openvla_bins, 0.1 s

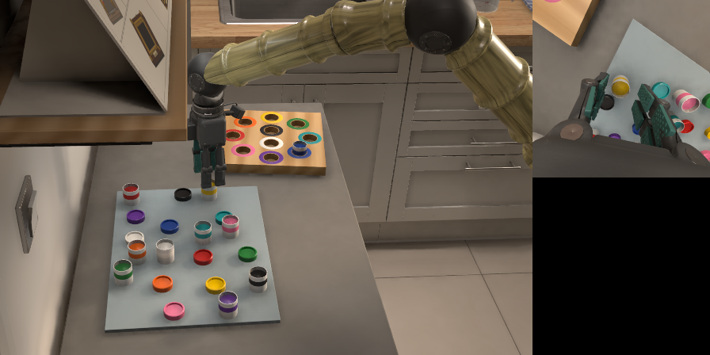R -122 -13 1602, -3 82 57, 32 54 -77, 50. Camera 1833, 3 -83 -56

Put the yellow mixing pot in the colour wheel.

128 132 131 128 128 128 115
